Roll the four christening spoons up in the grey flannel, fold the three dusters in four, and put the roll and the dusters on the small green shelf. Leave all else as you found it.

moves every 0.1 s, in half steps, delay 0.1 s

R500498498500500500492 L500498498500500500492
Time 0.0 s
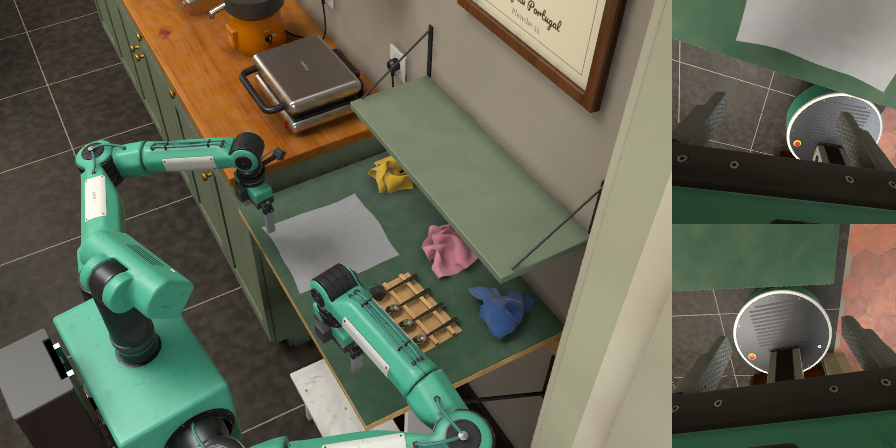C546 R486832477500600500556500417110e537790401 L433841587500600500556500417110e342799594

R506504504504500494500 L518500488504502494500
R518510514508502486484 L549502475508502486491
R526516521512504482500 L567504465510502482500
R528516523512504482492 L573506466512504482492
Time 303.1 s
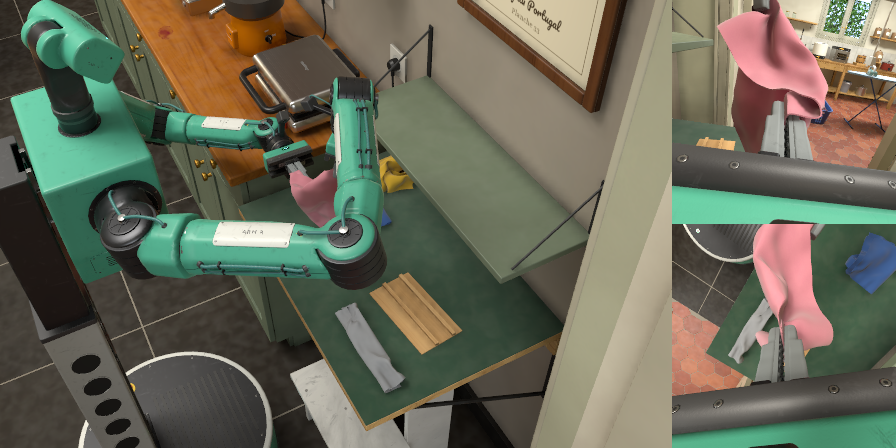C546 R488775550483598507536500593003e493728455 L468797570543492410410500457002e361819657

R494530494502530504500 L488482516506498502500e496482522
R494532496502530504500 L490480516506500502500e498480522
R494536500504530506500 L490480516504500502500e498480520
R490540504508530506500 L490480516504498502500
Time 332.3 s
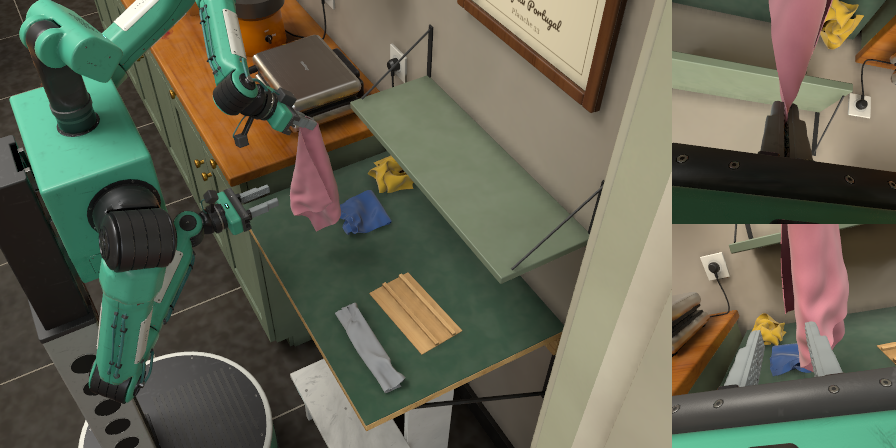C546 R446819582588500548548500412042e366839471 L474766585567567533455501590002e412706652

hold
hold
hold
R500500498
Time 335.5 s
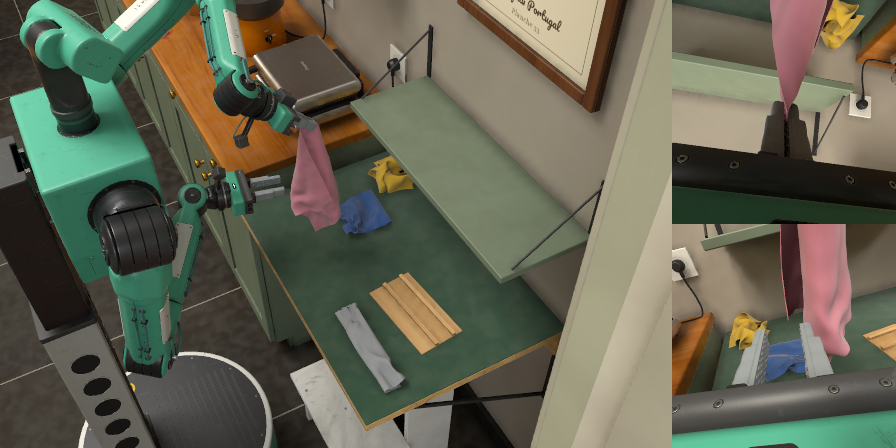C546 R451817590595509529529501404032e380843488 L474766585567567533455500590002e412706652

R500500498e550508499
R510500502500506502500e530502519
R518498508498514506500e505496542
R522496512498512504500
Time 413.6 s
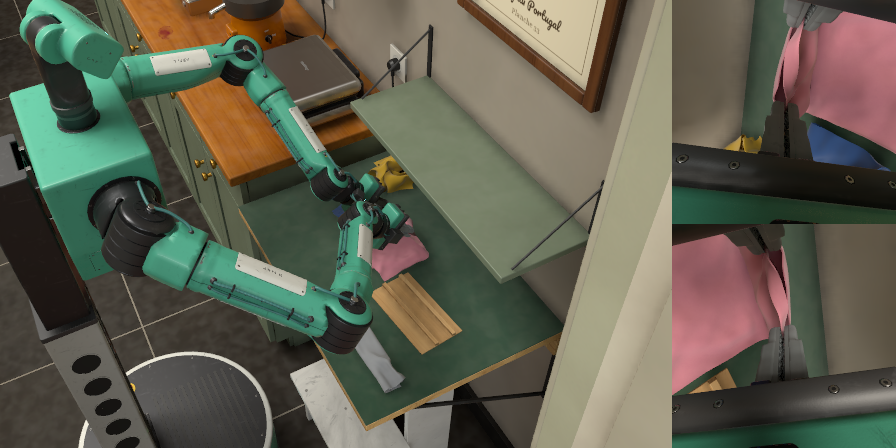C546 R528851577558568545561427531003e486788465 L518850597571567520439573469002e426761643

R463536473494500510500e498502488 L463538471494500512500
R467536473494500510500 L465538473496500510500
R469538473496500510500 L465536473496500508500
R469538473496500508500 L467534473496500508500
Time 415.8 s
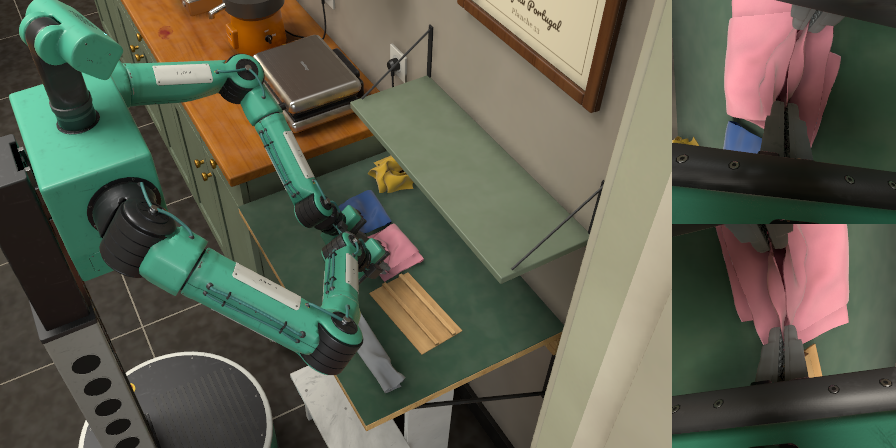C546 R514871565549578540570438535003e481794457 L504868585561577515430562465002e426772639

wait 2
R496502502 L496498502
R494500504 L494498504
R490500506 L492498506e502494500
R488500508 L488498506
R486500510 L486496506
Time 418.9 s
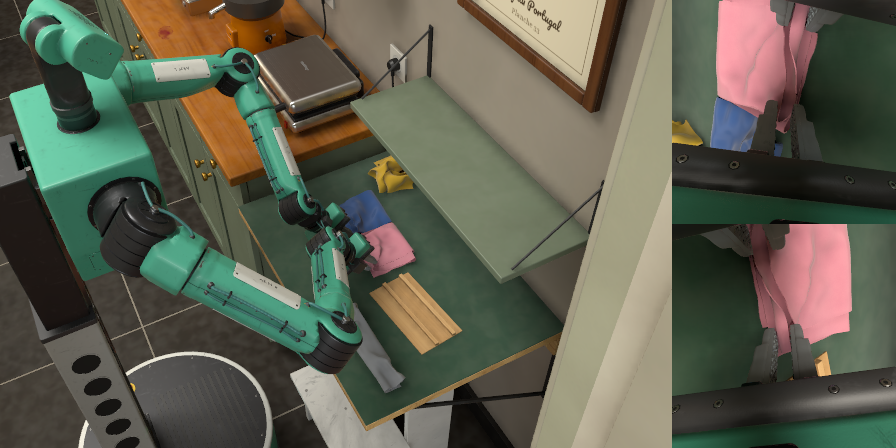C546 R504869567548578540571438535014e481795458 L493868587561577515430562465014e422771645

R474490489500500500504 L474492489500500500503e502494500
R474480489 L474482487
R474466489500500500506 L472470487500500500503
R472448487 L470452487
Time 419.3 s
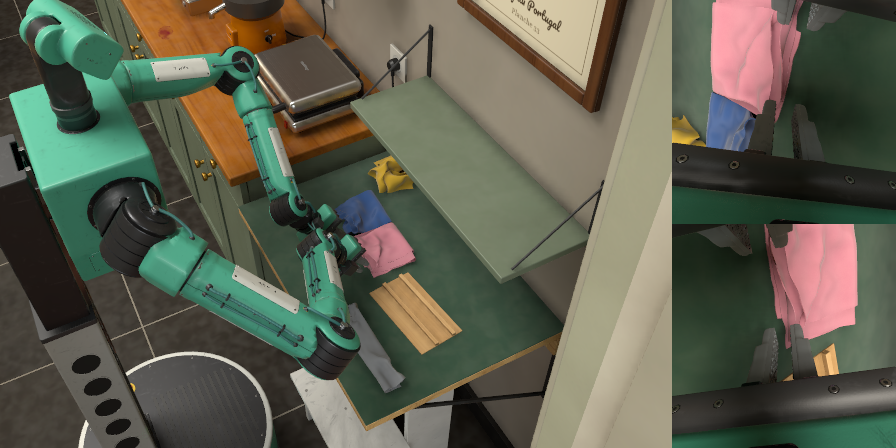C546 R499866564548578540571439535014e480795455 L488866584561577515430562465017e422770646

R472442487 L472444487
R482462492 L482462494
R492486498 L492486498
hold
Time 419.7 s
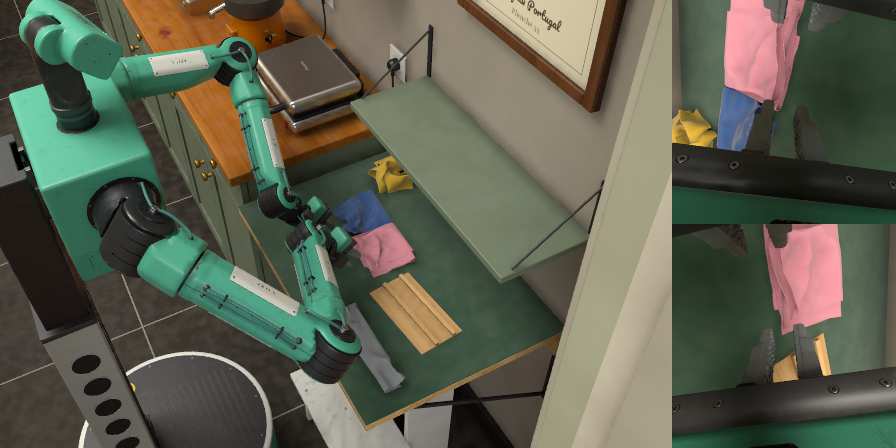C546 R494856562548578540571438535020e480792452 L483856582562577515430562465020e422765648

hold
hold
hold
R496488494506496506503 L492488514494490498500e492498512
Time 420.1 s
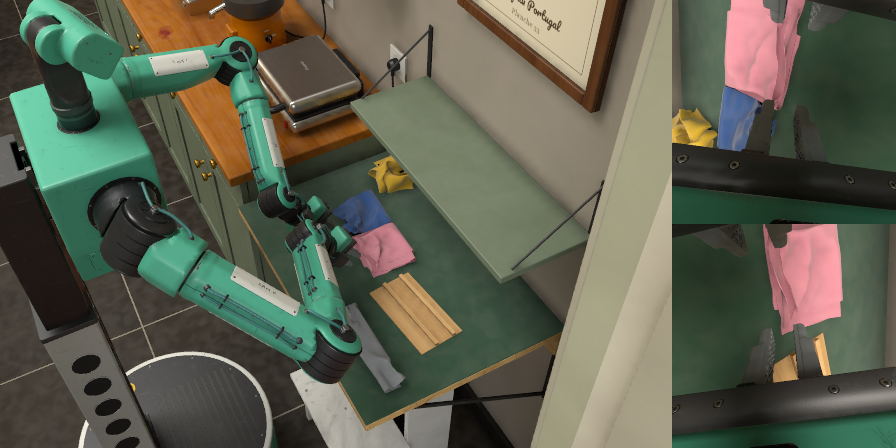C546 R494856562548578540571439535020e480792452 L483856582561577515430562465020e422765648

R494480490510494514505 L485478528488478494503e481500526
R494476488512494516500 L485476532486474492500e475506529
R494476490514494516503 L485478532486474492500e473508529
R494476490514492516500 L487478532486474492500
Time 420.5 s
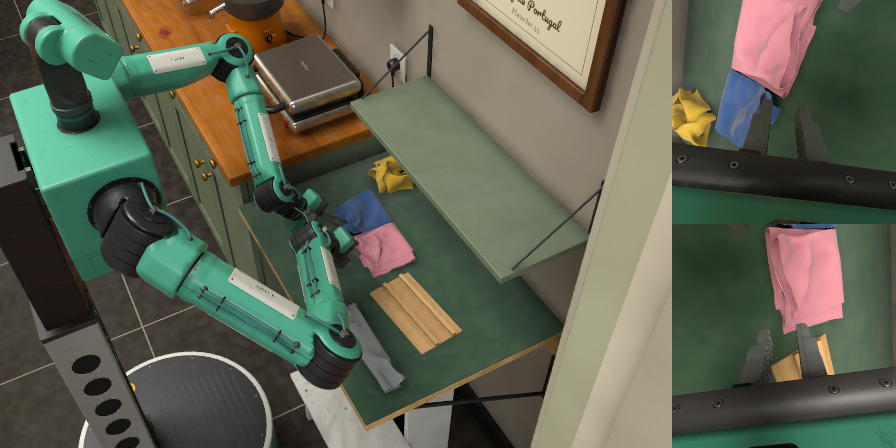C546 R493853560540579546575443534025e480788446 L481852586562576518438562452023e418766653

R492478488514492516500 L487480532486474492503
R492478488514494516500 L489482532488476492500
R494478486514494516505 L489484534486474492500
R494478488514492516500 L489486534486474492500
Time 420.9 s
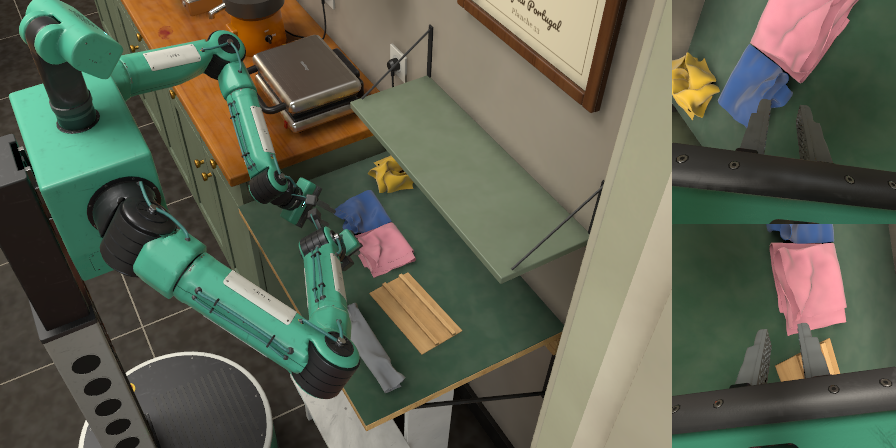C546 R492848558528578556580449532028e479782438 L478848593563575522453559435026e412768659

R492478488512492516500 L491488532486476492504e478506520
R492480488512492516500 L491492532486474492500
R492480488514492516505 L493494532486474492500
R492478488514494516500 L493498532486474492500
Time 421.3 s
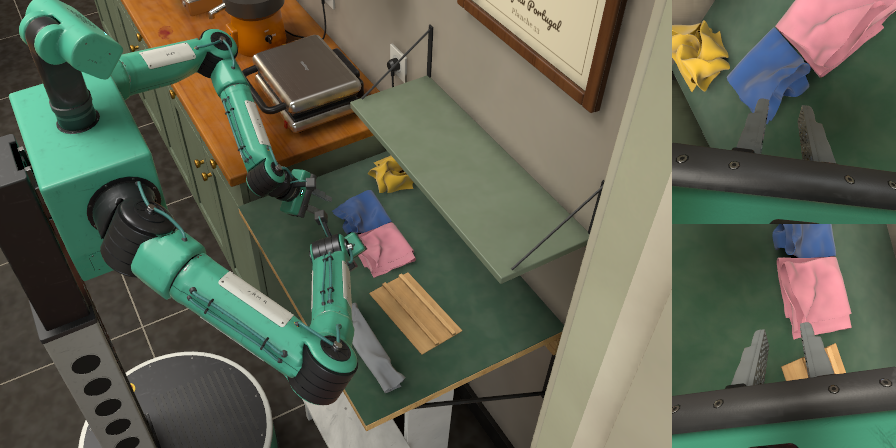C546 R491844555515575565584456532033e479776431 L477846600563573526471554421030e407770664

R492478488514494516500 L495498532488476492503
R490478488514492518500 L497498534488476492500
R490478488512492518504e508460494 L499500534486474492500
R490478488514492516500 L503500536486474494500
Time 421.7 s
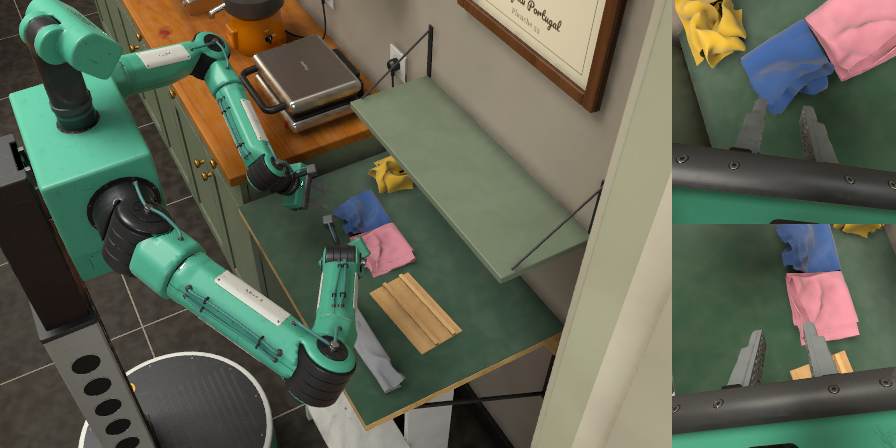C546 R490839552502568573588464532038e478768426 L476846608562572531490546412033e401774667

R490480488514494516503 L505500536486476492504e484506510
R490480488514494518500 L507500536486476492500
R490478490514492518500 L509500538486474492500
R490478490514492518500 L513500540486474492500
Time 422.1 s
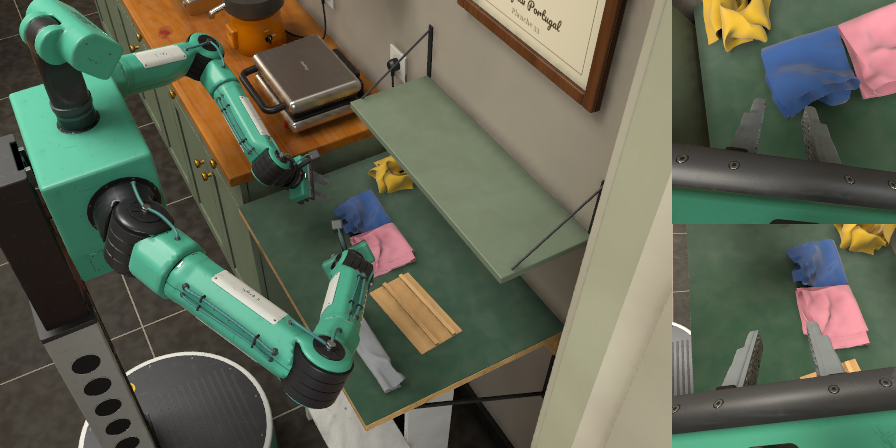C546 R489835549491560579590472532045e477765422 L478846616559573535510536407037e397776670

R490478490514492516504 L513500540488476492504
R490478490516492516500 L515500542488474492500
R492480490516494516500 L515502542486474492500
R492482490514494518500 L519504542486476494500e494502502
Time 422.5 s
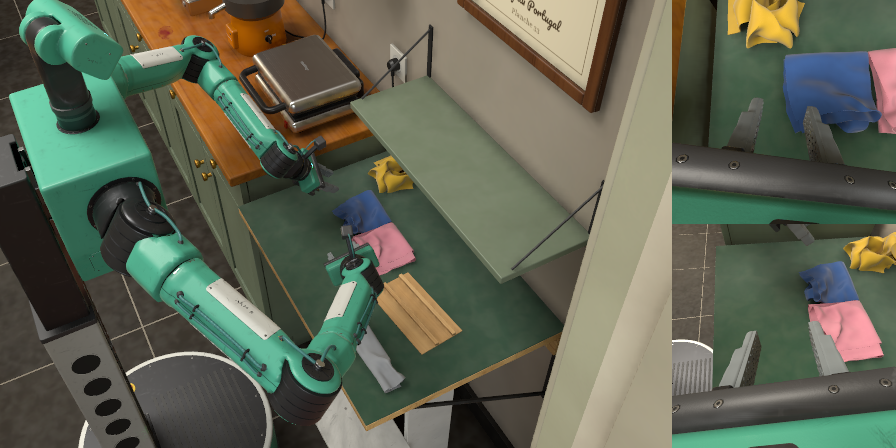C546 R487831546478550584591480535049e472770418 L481847625556573539530526408041e393778671

R494484490514492518504 L521504546488478494504e496500502
R494484492516492518500 L529506551488478492500e496506500
R494484492518492520500 L535512555488476492500e500510496
R494484494518492520500e488536506 L543516557488478492500e508510490
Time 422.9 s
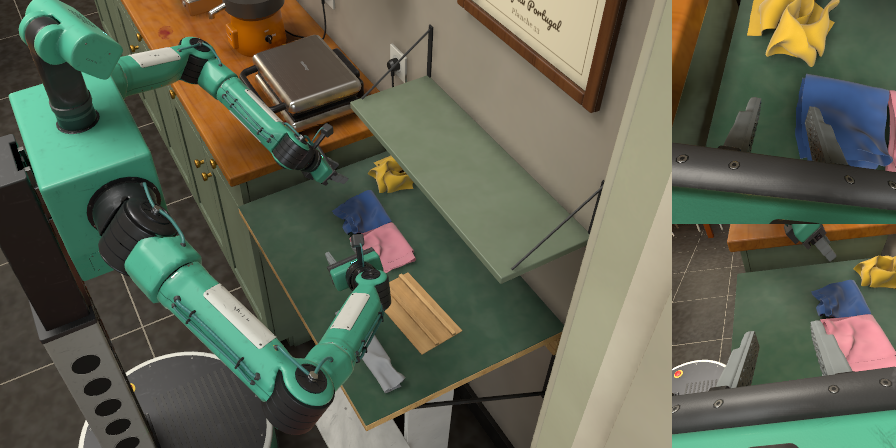C546 R487827544468536587592489538053e469775417 L486848635553574542548515413045e391779671

R494486492516492520503e484542508 L547520559488478494505e512512486
R494486492516492518500e484544510 L551522561488478494500e518512482
R496488494516494518500e486542512 L549520559488480492500e520512480
R496492496510496512500e492528510 L529512539492488494500
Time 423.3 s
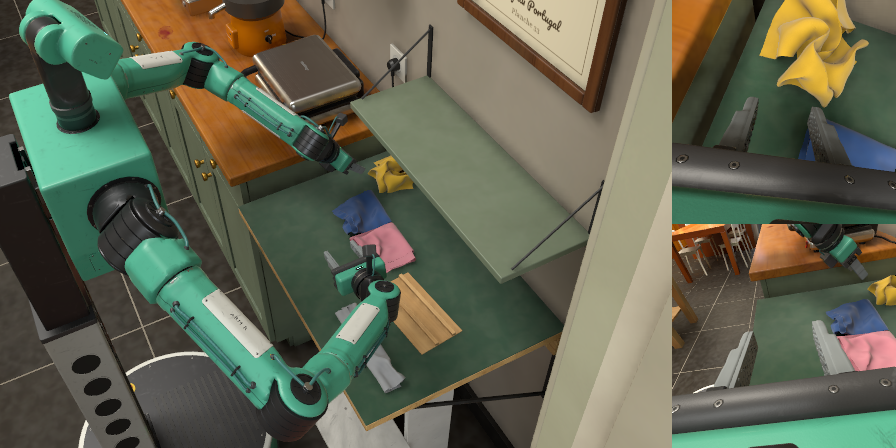C546 R486824542458520589590497543056e465782418 L497853648549575544562504422050e394782669

L508502512498496498500
hold
hold
L512516508
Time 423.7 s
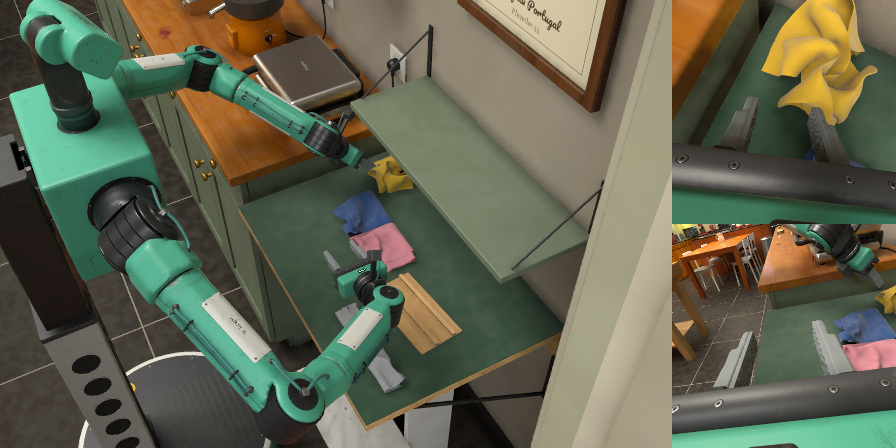C546 R486824542456514589589500545056e464786418 L501855653549576544567500426050e395782667

L526536515
L530544517
L528540515
L518530510
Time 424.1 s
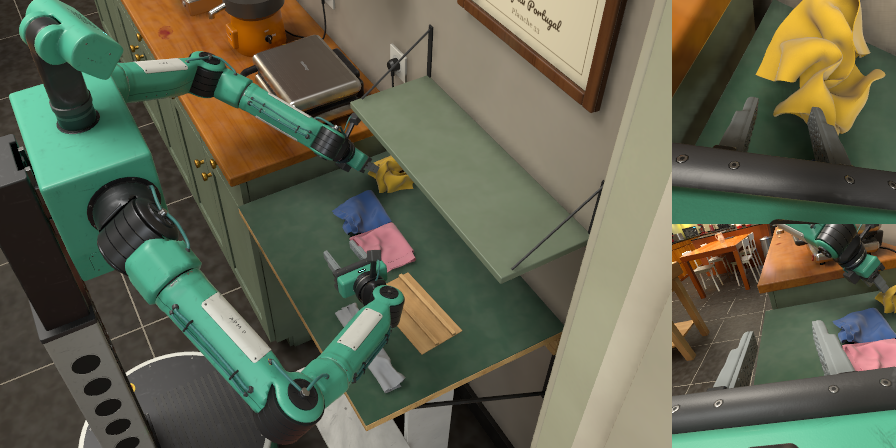C546 R486824542456514589590500545056e464786419 L506861655548576544567501426050e399786663

L506522506
L502518504
L502518504
L504518504e512502486
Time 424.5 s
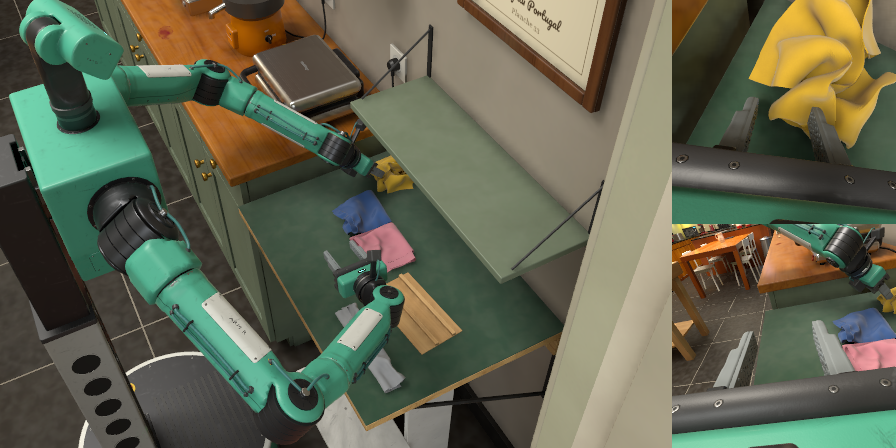C546 R486824542456514589590500545056e464786418 L509868657548576544567501426050e401789659

L504516504
L502508504
hold
hold
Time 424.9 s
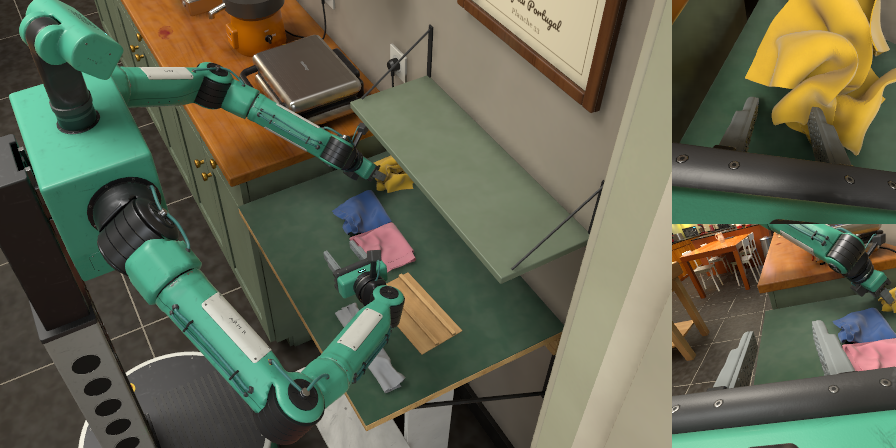C546 R486824542456514589590500545056e464786418 L510871658549575544567500425050e402789657

L498502502500500500490
hold
hold
L498500502
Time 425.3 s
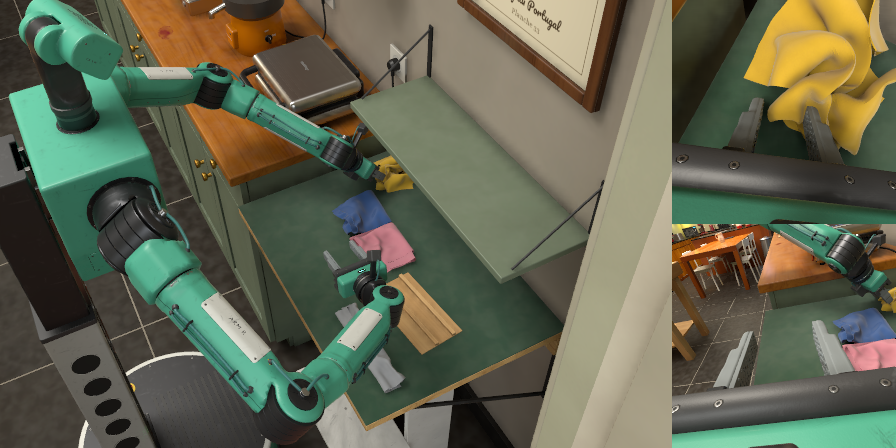C546 R486824542456514589590500545056e464786419 L510871657549575544566500425040e402789657

L498500502500498500491
hold
L496500502
L496500502500500500490
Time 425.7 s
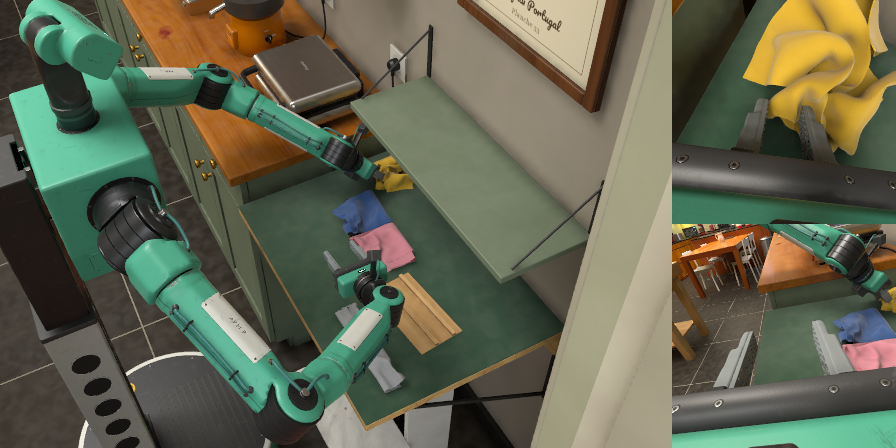C546 R486824542456514589590500545056e464786419 L511871657549575544567500426031e403789657

hold
hold
hold
L498500502502500502490
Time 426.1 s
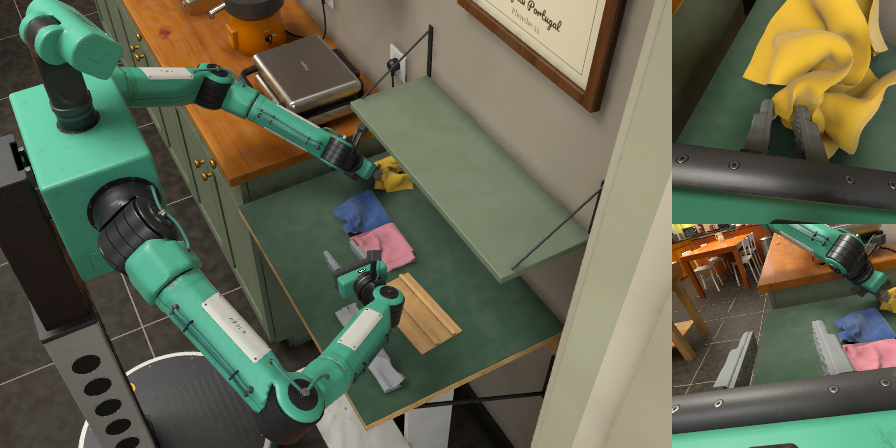C546 R486824542456514589590500545056e464786418 L511871657549575544567500426022e402790657

hold
L498500500500500500500
hold
hold
L498500502500500500497
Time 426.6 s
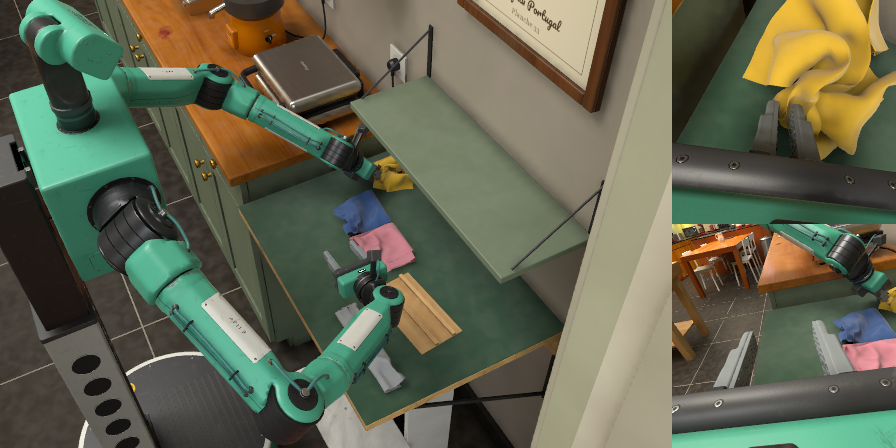C546 R486824542456514589590500545056e464786418 L511871657549575544567500425012e403790657

hold
L496500500500500500497
hold
hold
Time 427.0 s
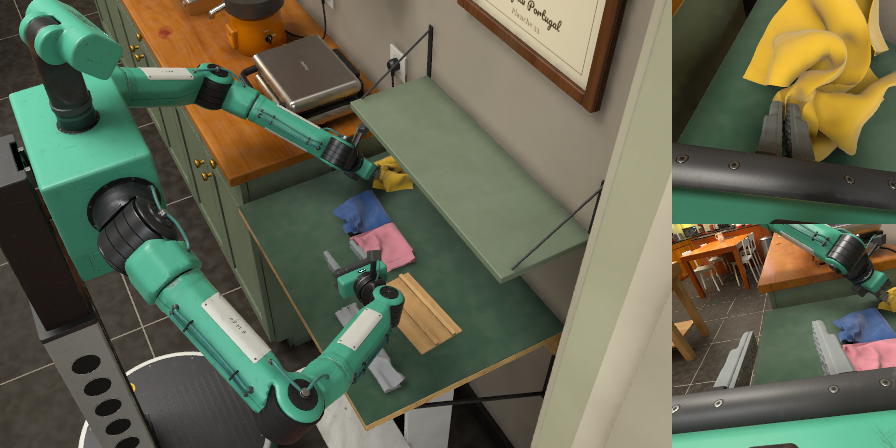C546 R486824542456514589590500545056e464786419 L511871657549575544567500425005e403790657

L498500500
hold
L498500500500500500490
hold
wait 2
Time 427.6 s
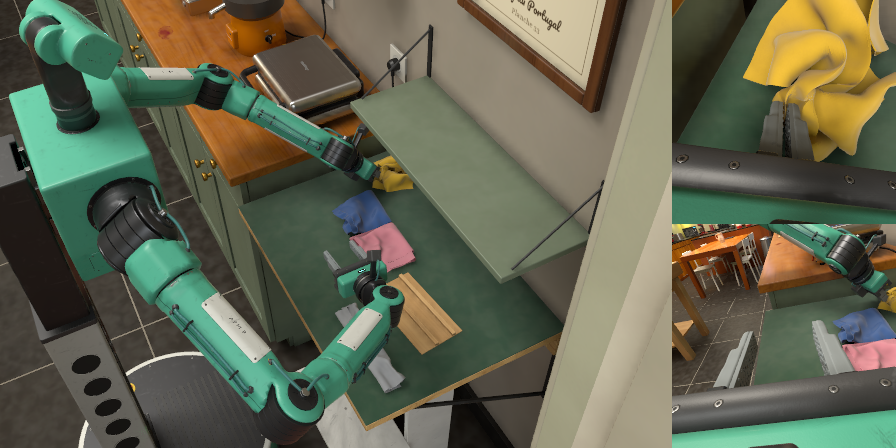C546 R486824542456514589590500545056e464786419 L511871657549575544567501426004e403790657

L494476502
L488452502500500498500
L484438500
L480438498502500498500
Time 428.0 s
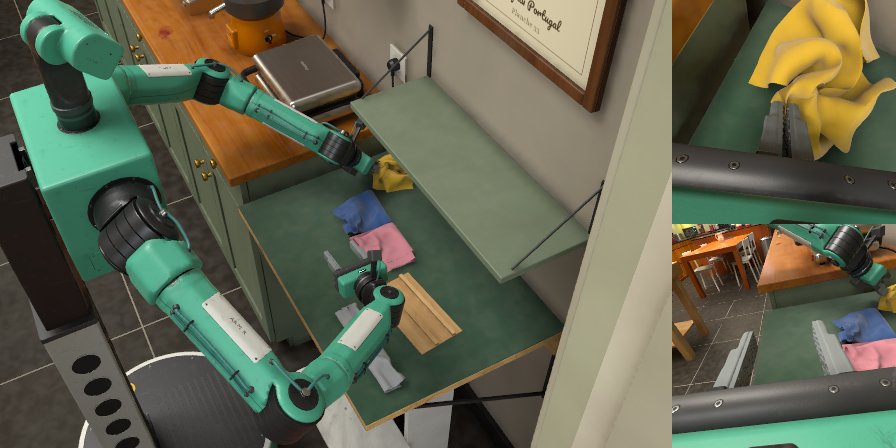C546 R486824542456514589589500545056e464786419 L509865657549575544567500426004e401788660

L476438497502502500500e483468532
L468436497500504500500e479466536
L458432495e469466539
L452430493500504500500e465470537
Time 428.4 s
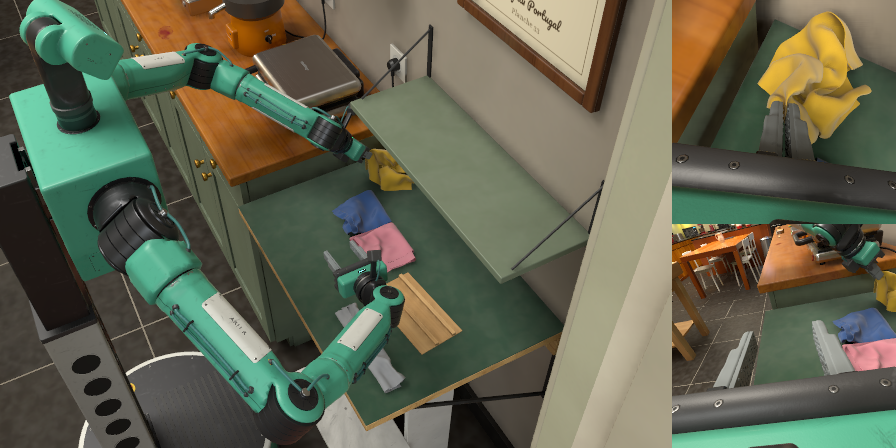C546 R486824542456514589590500545056e464786418 L503851657550574544565501424004e396781668

L450430491500504500500e463470535
R498498500 L450428487500504500500e465466533
L452430483498508502500e469464529
L454432483498510504500e469464527
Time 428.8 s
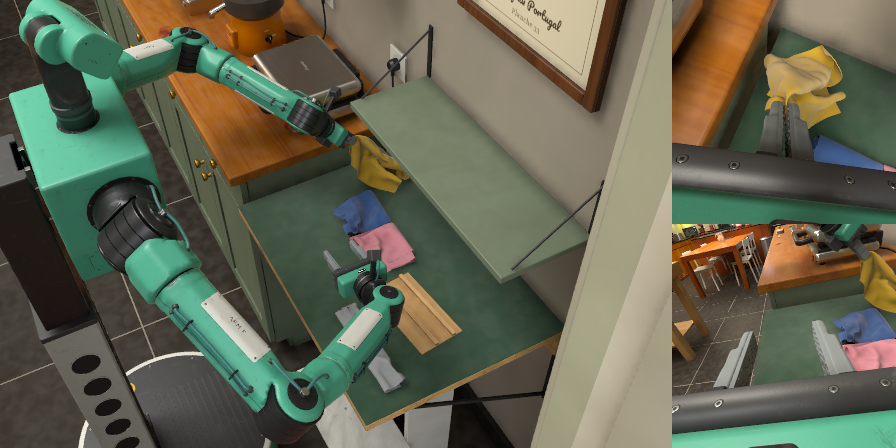C546 R486824542456514589590500545056e464786418 L493835654552574542563500422004e387774676

L454432483496510506500e469466525
L456430481496512506500e471464523
L456430479496514506500e472462521
L454432479496512506500e472464519
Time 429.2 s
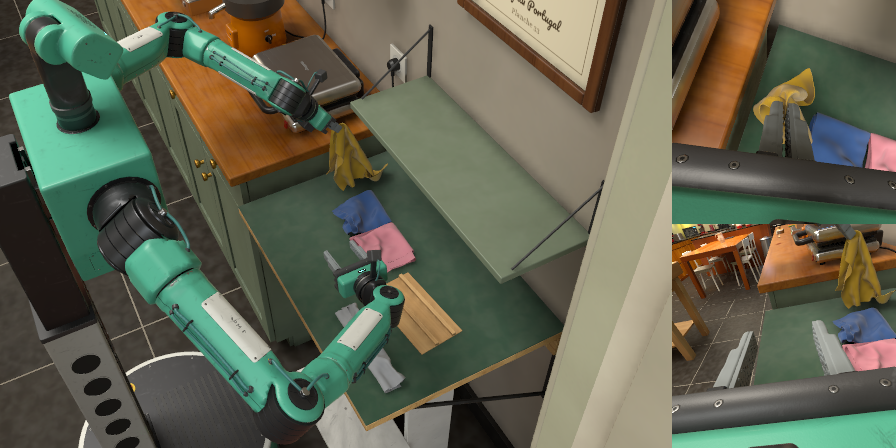C546 R486824542456514589589500545056e464786419 L484820650553577536556501417004e380766682

L454434479496512504500e472466517
L454434479498512504500e474466515
L456436479498514506500
L457438475496518508500
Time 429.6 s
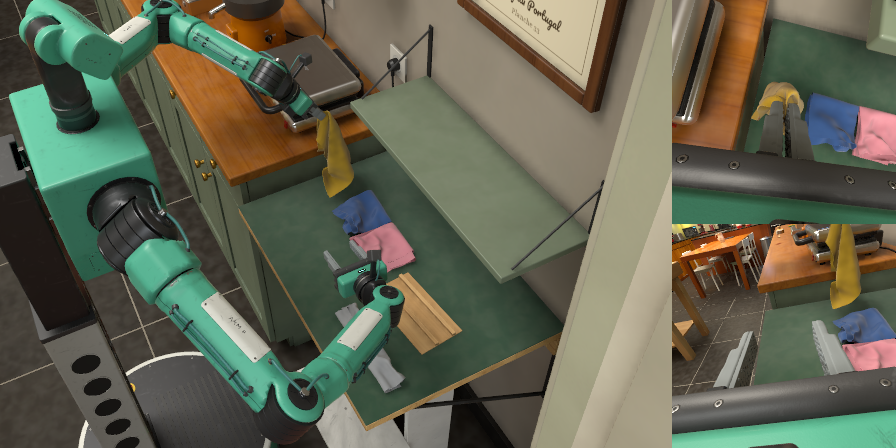C546 R486824542456514589589500545056e464786419 L474806645553580530548501412004e373758686

L455438471496522510500
L453434465496528512500
L455434457496530514500
L459438453498530514500
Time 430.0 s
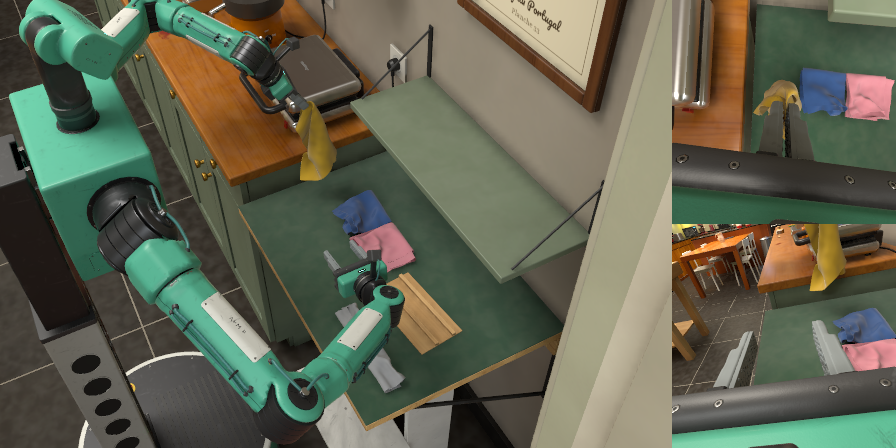C546 R486824542456514589589500545056e464786419 L464793639551584518531501405004e366751689

L467442449498530514500e508464500
L473452447496530514500e514464498
L481464452496530512500e520480494
Re502500504 L487474454498530512500e526486493
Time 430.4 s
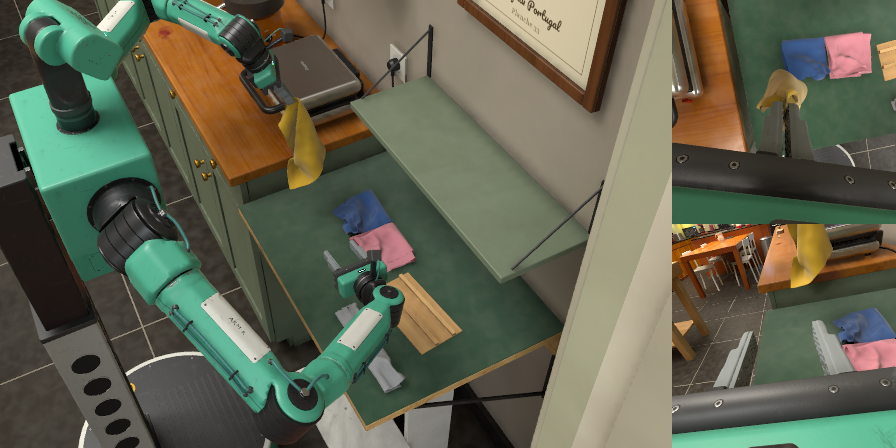C546 R486824542456514589590500545056e464786419 L458781628544589505510501400004e367743689

L495484454500530512500
L501488450502530510500
L505490446504530510500
L507490440504530510500
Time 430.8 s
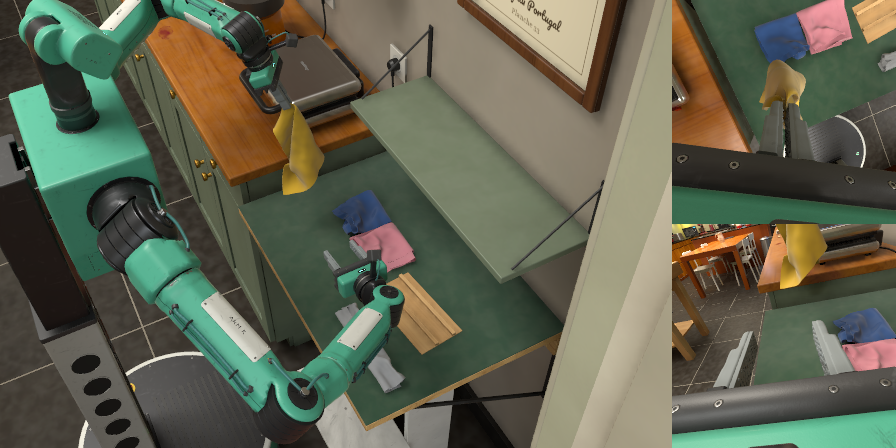C546 R486824542456514589590500545056e464786419 L457778617537593497487502401004e374740687

L511490436502530510500
L515490432502530510500
L520492430504530510500
L524494428504528510500e577484454
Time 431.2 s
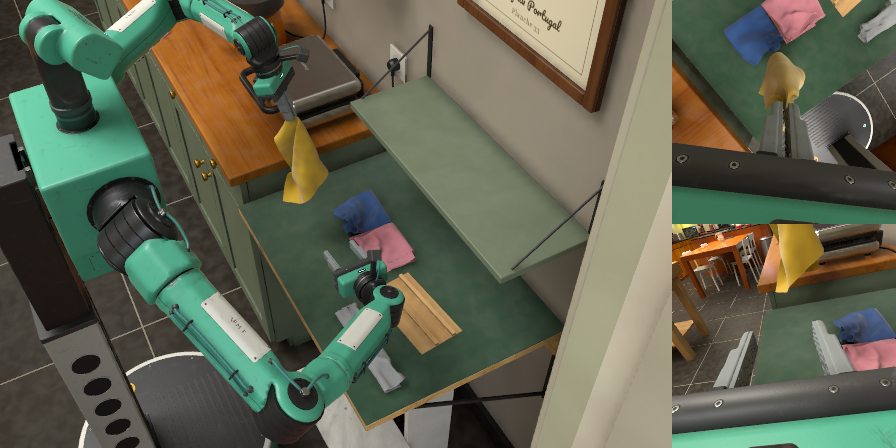C546 R486824542456514589590500545056e464786419 L461776603528596492464502407004e388738681

L528496425502528510500
L530496427502528510500
L517498456502518506500
L502498488500506500500
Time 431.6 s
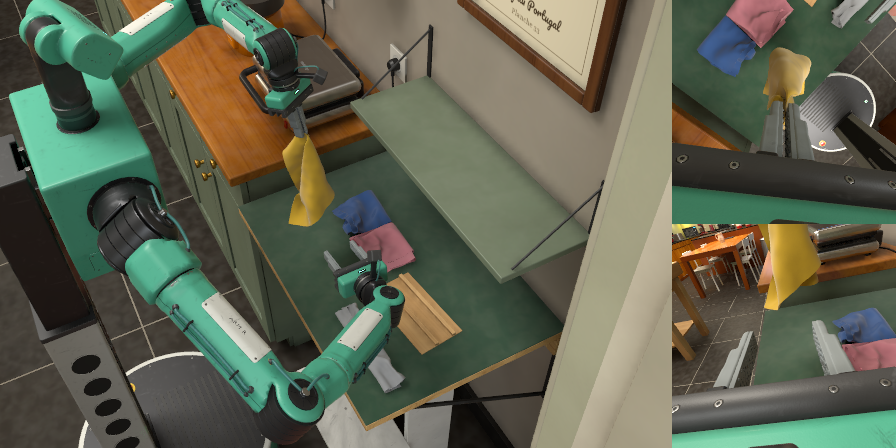C546 R486824542456514589590500545056e464785419 L467776587517598489446500416004e405736670

L494498504
hold
hold
hold
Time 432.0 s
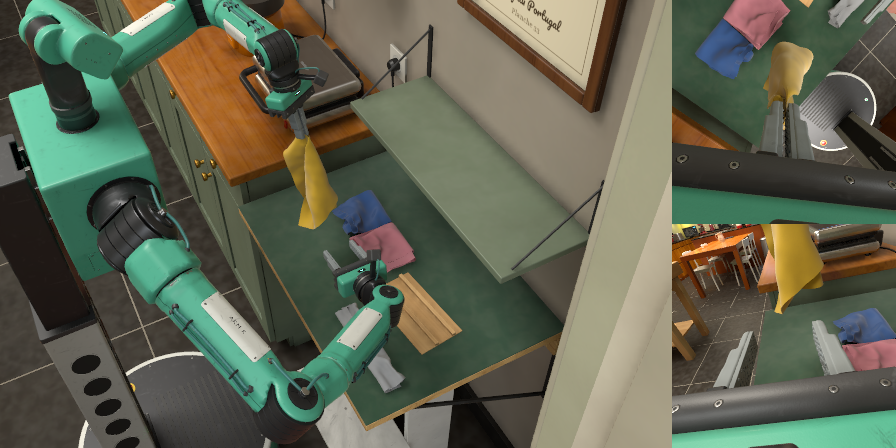C546 R486824542456514589589500545056e464785419 L467776587518598489445500416004e406736669

L500500498
hold
hold
hold
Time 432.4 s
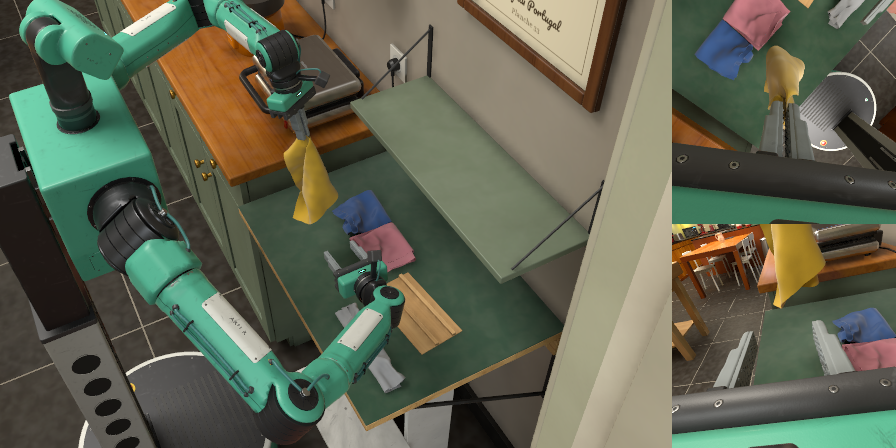C546 R486824542456514589590500545056e464785419 L468776586518598489445500416004e406736669

hold
hold
L498500500
hold
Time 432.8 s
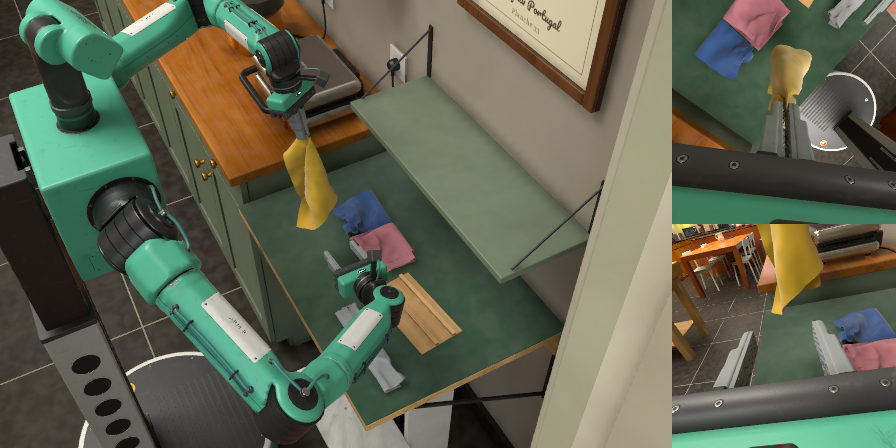C546 R486824542456514589590500545056e464785419 L468776587518598489445500416004e406736669

hold
hold
hold
hold
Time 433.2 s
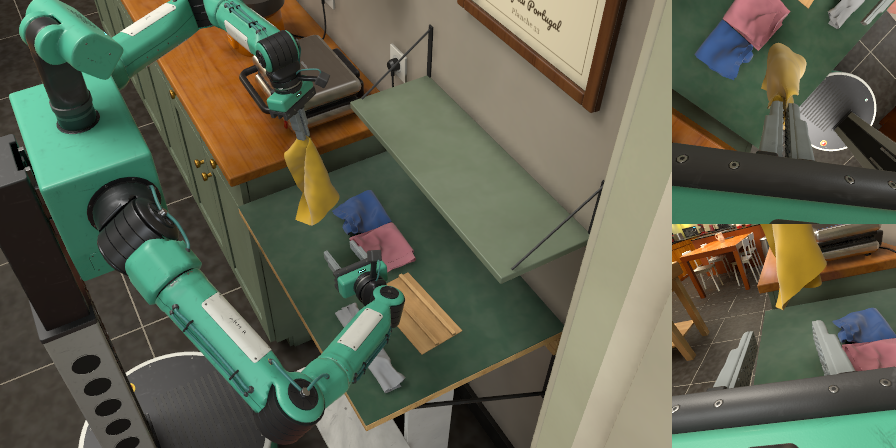C546 R486824542456514589590500545056e464785419 L468776586518598489445500416004e407736669

hold
hold
hold
hold
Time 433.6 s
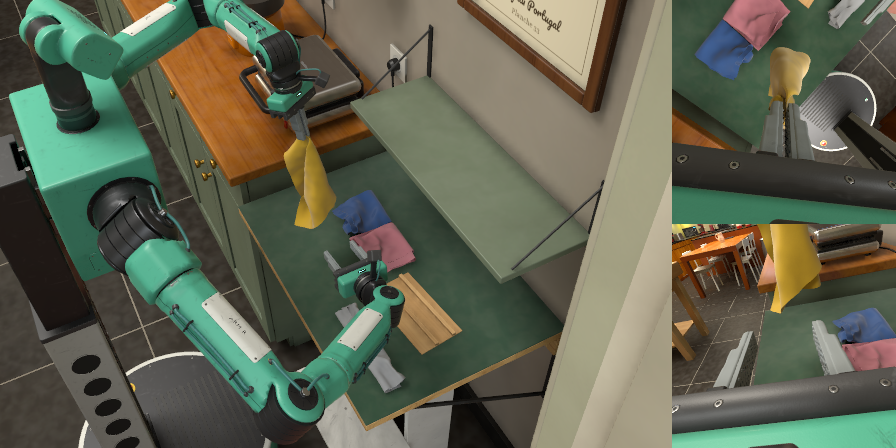C546 R486824542456514589590500545056e464785419 L468776586518598489445500416004e406736669

hold
hold
hold
hold
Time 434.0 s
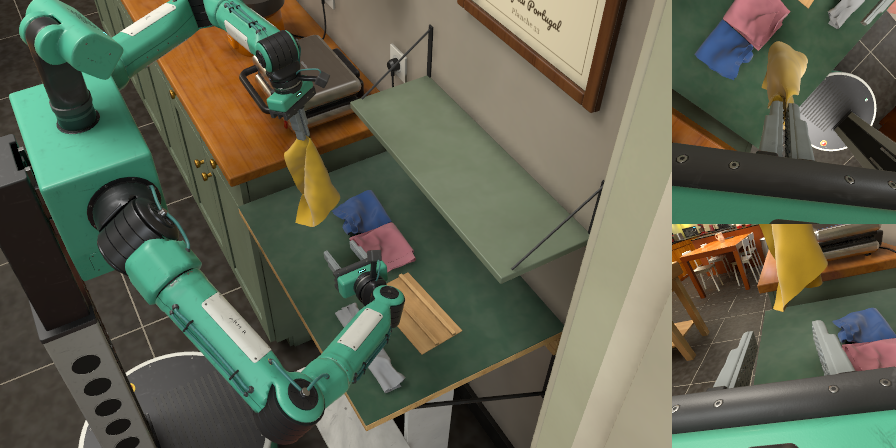C546 R486824542456514589590500545056e464785419 L468776586518598489445500416004e406736669

hold
hold
hold
hold
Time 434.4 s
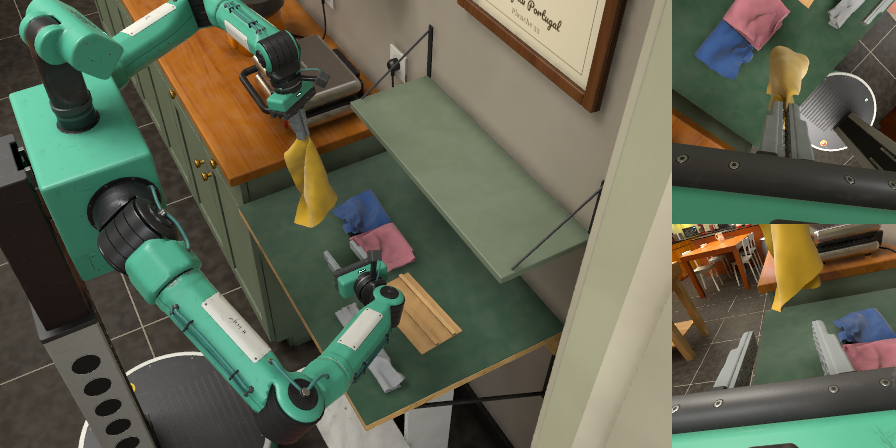C546 R486824542456514589590500545056e464785419 L468776586518598489445501416004e406736669

hold
hold
hold
hold
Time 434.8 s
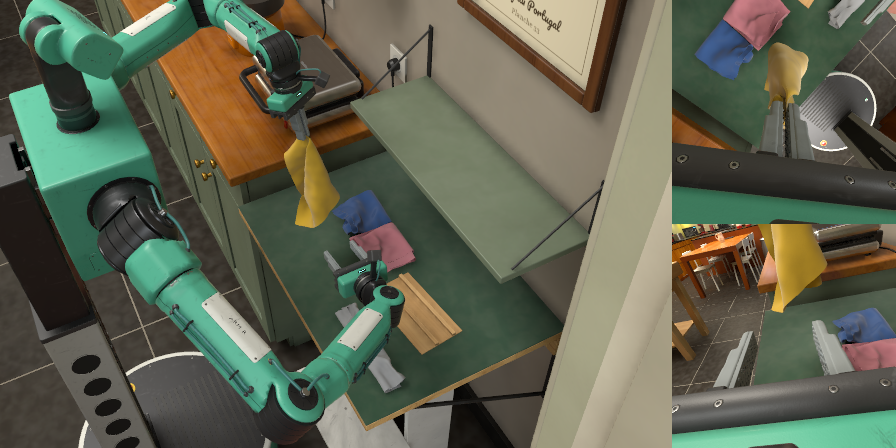C546 R486824542456514589590500545056e464785419 L468776586518598489445500416004e406736669

hold
hold
hold
hold
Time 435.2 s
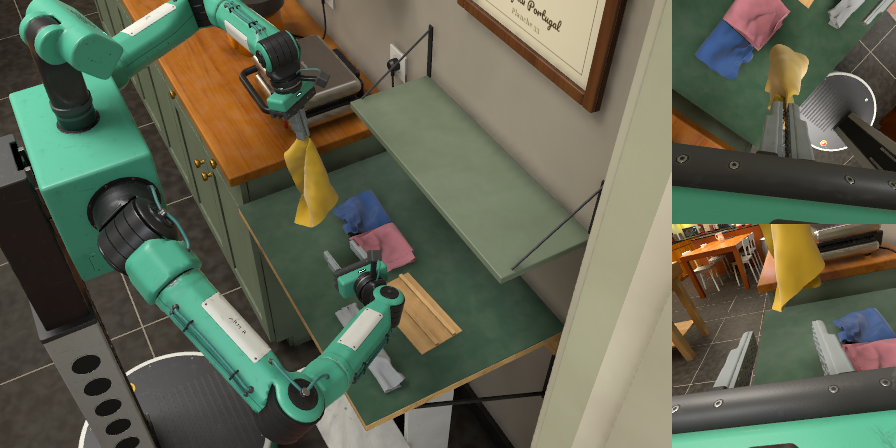C546 R486824542456514589590500545056e464785419 L468776586518598489445500416004e406736669

hold
hold
hold
hold
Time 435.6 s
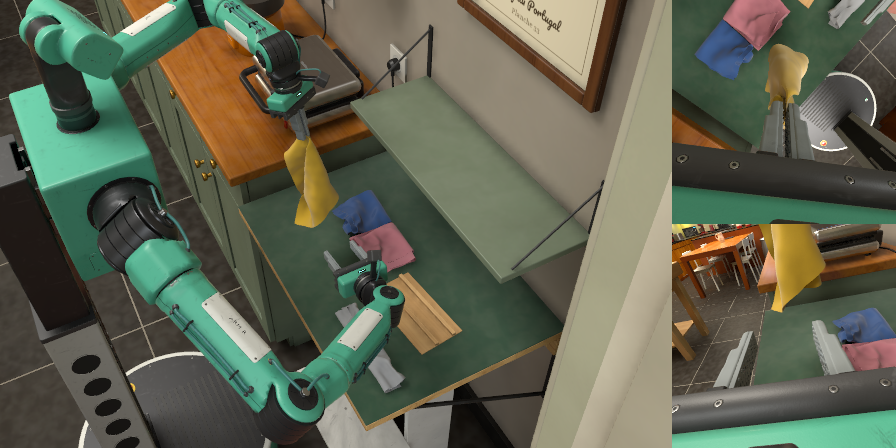C546 R486824542456514589590500545056e464785419 L468776586518598489445500416004e406736669

hold
hold
hold
hold
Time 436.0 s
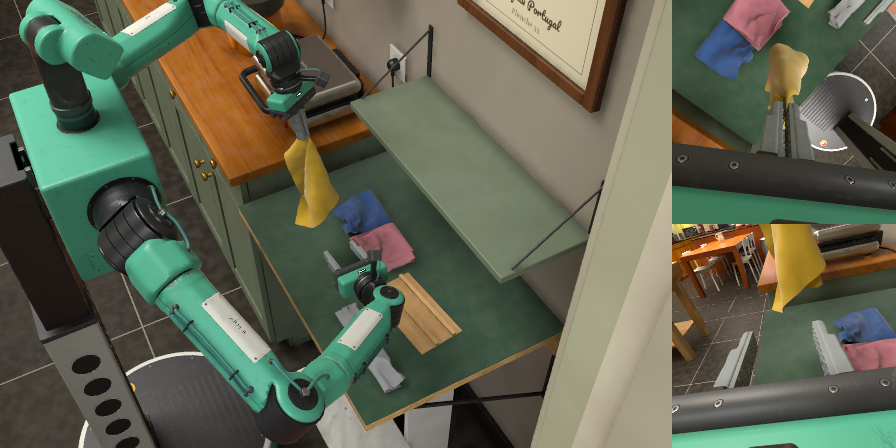C546 R486824542456514589590500545056e464785419 L468776586518598489445500416004e406736669

hold
hold
hold
hold
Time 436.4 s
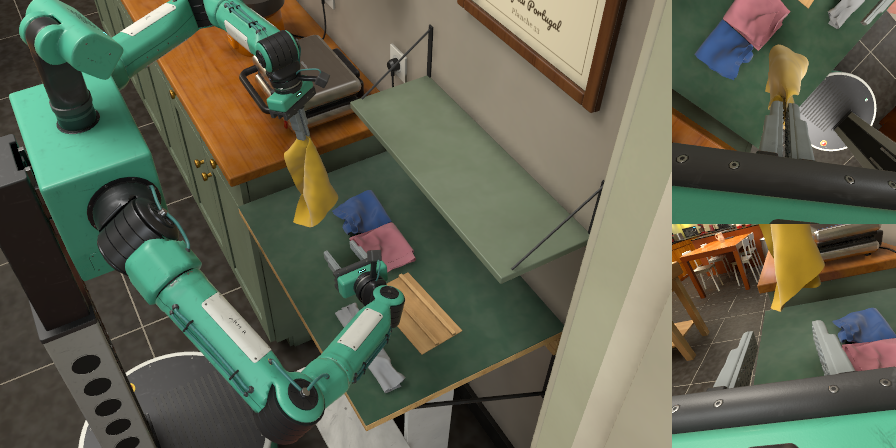C546 R486824542456514589590500545056e464785419 L468776586518598489445500416004e406736669

hold
hold
hold
R496498502502502498500 L496492500500488500500
R496498504506504496500e488518500 L496484498500474500500
